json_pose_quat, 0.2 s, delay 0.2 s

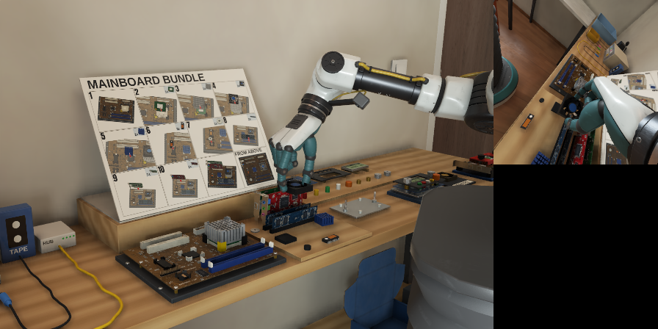R 414 -412 125, 1 1 -100, 48 88 1, 29, tips 15 16 124, 15 76 125, 6 45 63, -10 43 56, -22 42 51. Base. Camera 127 567 432, 36 -90 -26, -93 -37 1
{"arm": {"position": [0.414, -0.412, 0.125], "rotation": [0.002, 0.248, 0.969, 0.004], "gripper": 0.029, "thumb": [0.015, 0.016, 0.124], "index": [0.015, 0.076, 0.125], "middle": [0.006, 0.045, 0.063], "ring": [-0.010, 0.043, 0.056], "little": [-0.022, 0.042, 0.051]}, "base": [0.000, 0.000, 0.000]}

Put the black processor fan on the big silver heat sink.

{"arm": {"position": [0.418, -0.408, 0.125], "rotation": [0.000, 0.247, 0.969, 0.001], "gripper": 0.014, "thumb": [0.016, 0.031, 0.122], "index": [0.017, 0.061, 0.123], "ring": [-0.010, 0.044, 0.055], "little": [-0.022, 0.042, 0.050]}, "base": [0.040, 0.072, 0.001]}
